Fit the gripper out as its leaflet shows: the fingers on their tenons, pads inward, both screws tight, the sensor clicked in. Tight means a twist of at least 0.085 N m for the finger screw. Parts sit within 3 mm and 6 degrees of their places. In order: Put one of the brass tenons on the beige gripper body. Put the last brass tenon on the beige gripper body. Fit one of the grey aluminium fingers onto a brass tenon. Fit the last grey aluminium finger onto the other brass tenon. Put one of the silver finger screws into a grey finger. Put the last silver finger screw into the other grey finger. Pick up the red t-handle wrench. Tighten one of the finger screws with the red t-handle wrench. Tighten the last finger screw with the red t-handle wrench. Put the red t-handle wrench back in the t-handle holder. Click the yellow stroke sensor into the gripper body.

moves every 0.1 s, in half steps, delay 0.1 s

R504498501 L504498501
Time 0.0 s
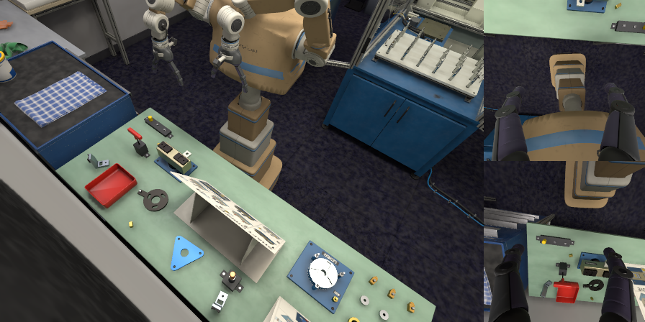C554 R430681490500600500585500447126t500426646i500574647e408595537 L497661461500600500415500553126t500575646i500426647e555577455

R504492501e493508493 L504492501
R504478501e481516489 L504478501e494490487
R502462500e476512484 L502462500e491480480
R502450500e482498485 L502452502e490472482
R504446503e493476491 L504446503e494468489
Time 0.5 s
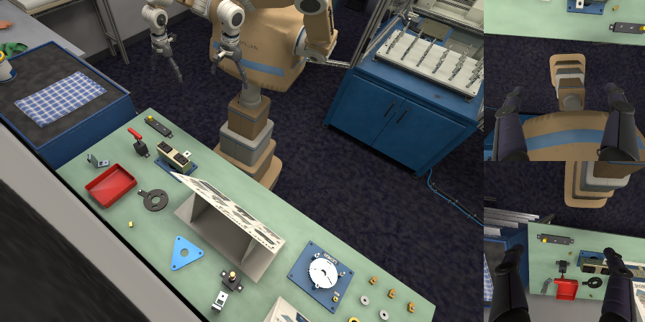C554 R430672489501600500585499447126t500426646i500574647e404596535 L497652461500600500415500553126t500575646i500426647e554572452

R506452503e499464496 L506452501e494468489
R506458503e501462496 L506460501e490472488
R504466501e499464494 L504468501e486476484
R502482500e499480494 L502482502e486490484
Le491502491
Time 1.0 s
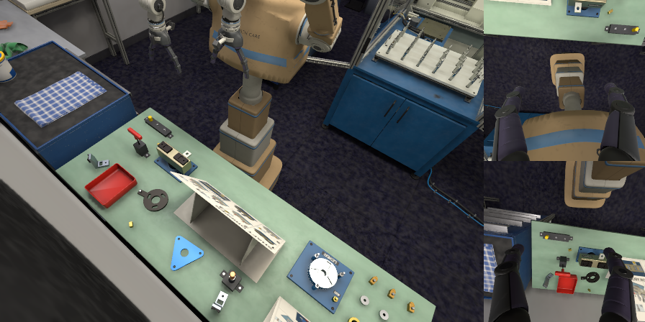C554 R430664490500600500585500447126t500426646i500574647e403587534 L497645461500600500415500553126t500575646i500426647e552565448

hold
hold
hold
R489496508t500504500i500496500e498494514
R476496515t500512500i500488500e496490526
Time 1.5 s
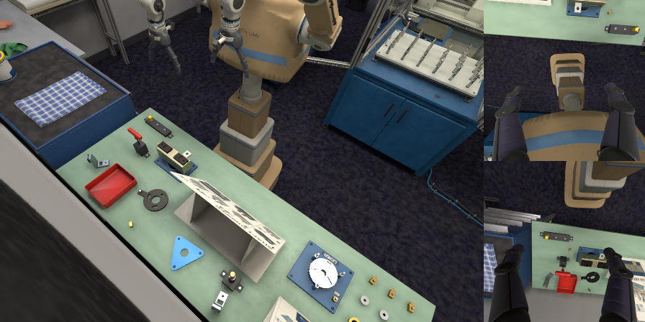C554 R429664490500600500585500447126t500427646i500573647e403587536 L497645461500600500415500553126t500575646i500426647e551566448

R482496514t500512500e497494520 L504498501
R495498505t500510499i500490499
Rt500507500i500489500
Rt500505500i500489500
R504496501t500505500i500488500
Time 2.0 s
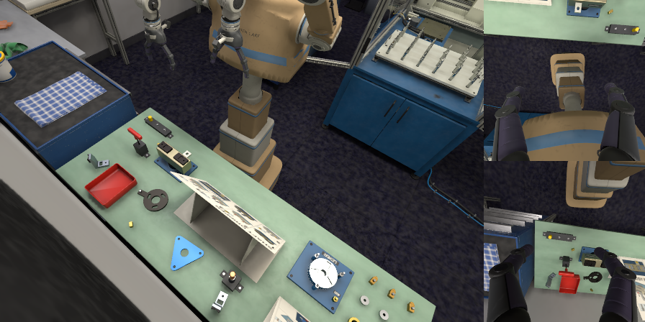C554 R426664491500600500585500447092t500444646i500552647e403586538 L497645461500600500415500553126t500575646i500426647e552566448

Rt500506500i500489500
R504494503t500507500i500488500
R506494503t500508500i500488500
R506494503t500508500i500488500
Rt500508500i500488500
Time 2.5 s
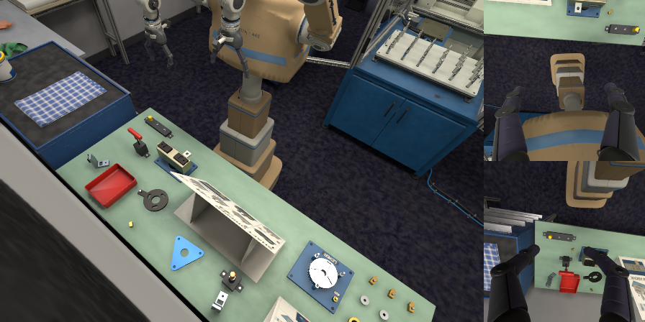C554 R426664492500600500585500447063t500455646i500534647e403586539 L497645461500600500415500553126t500575646i500426647e552566448

Rt500508500i500488500
Rt500510500i500488500
Rt500512500i500494500
Rt500512500i500494500 B501500504
Rt500512500 B504499513
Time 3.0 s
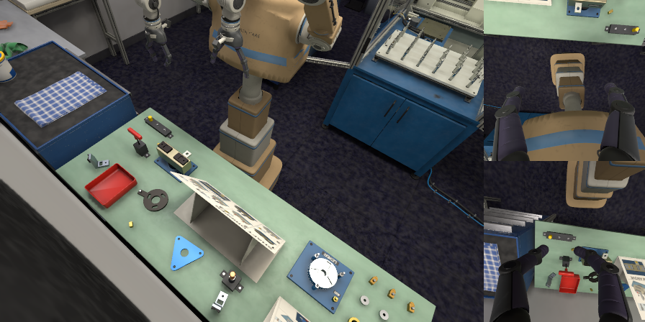C554 R426664491500600500585500448033t500472646i500521647e403586538 L497645461500600500415500552126t500575646i500426647e552566448

Rt500503499i500494498 B508498523
Rt500510497i500483494 B511497533
Rt500503499i500497499 B514497542
Rt500509498i500491497 B517497550
Rt500500502i500509503 B520496559
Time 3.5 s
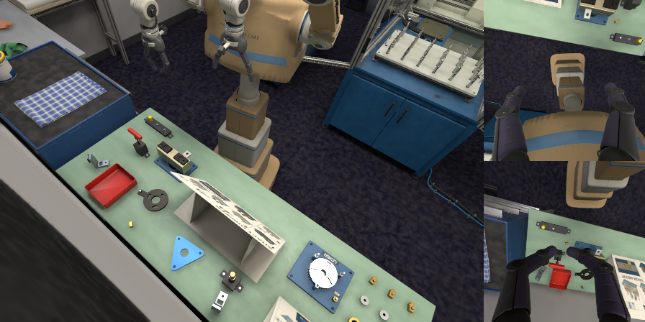C554 R428664470500600500592500461012t500482644i500510644e398586516 L502645451500600500408500539126t500575646i500426647e558566447

B522496565
B525496572
B526495574
B527495578
B527495580
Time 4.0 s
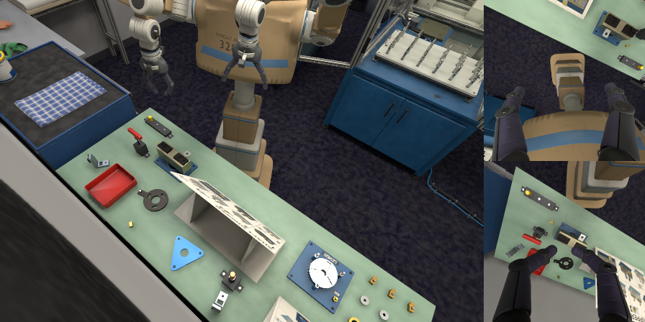C554 R438664434500600500599500488023t500480646i500519646e397586472 L515645437500600500401500512126t500575646i500426647e569566448

B527495580
B527495580
B526496576
B526496574
B523496568
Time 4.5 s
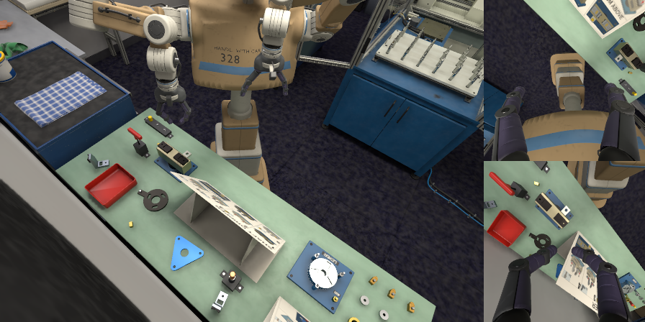C554 R458664404500600500599500515023t500480646i500519646e409586425 L531645427500600500401500485126t500575646i500426647e582566452

B521496562
B519496557
B516497547
B513497539
B510498529
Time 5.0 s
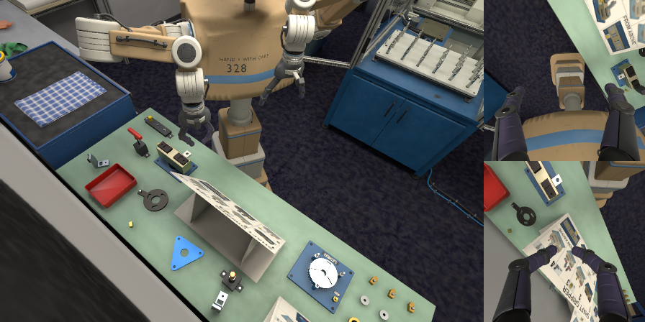C554 R478664385500600500594500535023t500480646i500519646e425586396 L545645422500600500406500465126t500575646i500426647e588566457

B507498520
B503499510
hold
hold
hold
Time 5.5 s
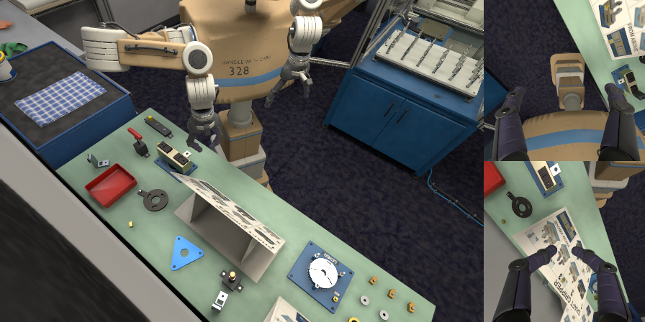C554 R480663383500600500593500538023t500480646i500519646e429586391 L547645422500600500407500462126t500575646i500426647e590566459

hold
R492474497e494480515
R477454493e483460532
R456462484e469464536
R437490475500502500500e459480530
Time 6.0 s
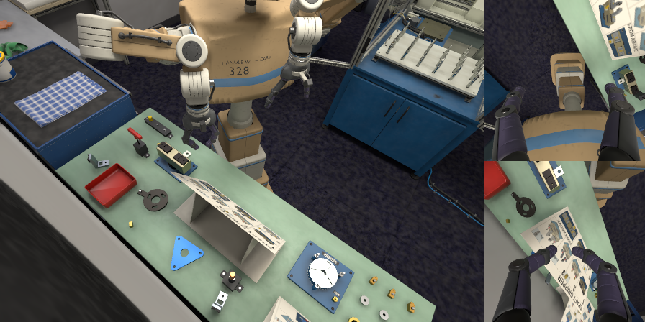C554 R475658380500600500593500538023t500480646i500519646e424580397 L547645422500600500407500462126t500575646i500426647e589566458

R417530462500504500500e450504523
R400564453e442534508
R392584450498504502500
R394590450498504502500
R396592453
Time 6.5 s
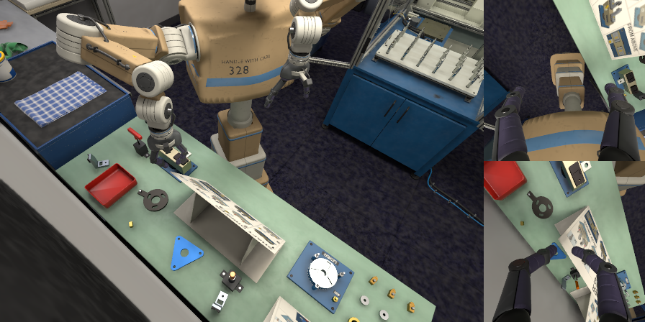C554 R449675367501600501594498535023t500480646i500519646e408590399 L546645422500600500407500462126t500575646i500426647e590566458

R395592455498502502500e458576498
R391594454497504504500e464582497
R392596452495504503500e474580496
R397594455495504503500e489570492
R405594458e504570484
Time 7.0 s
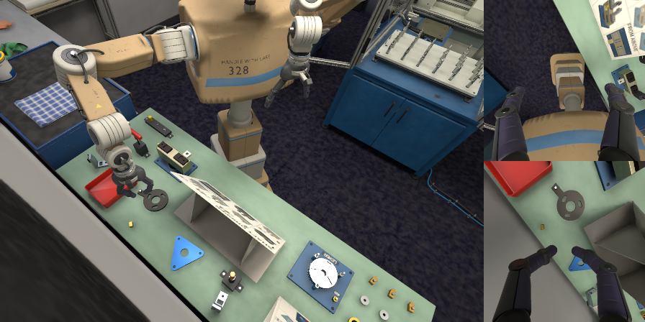C554 R420701354501600501595499532023t500480646i500519646e400610399 L547645422500600500407500462126t500575646i500426647e590566459

R424594467498502502500e511568481 Le494500499
R449592478e521562479
R473588490496502501500
R490582497
R498564500
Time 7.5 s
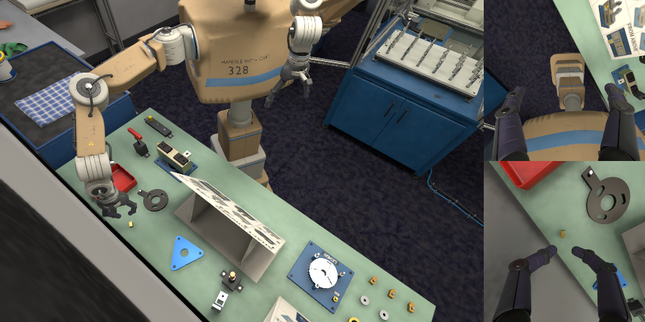C554 R407726348500600501595500531023t500480646i500519646e405626394 L547645422500600500407500462126t500575646i500426647e590566459

R504538503
R503518505
hold
hold
hold
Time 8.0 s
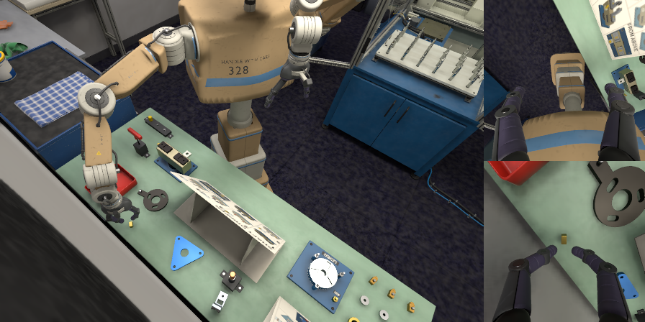C554 R407732348500600500595500531023t500480646i500519646e406629393 L547645422500600500407500462126t500575646i500426647e590566459

hold
hold
R504496503
hold
R504496503
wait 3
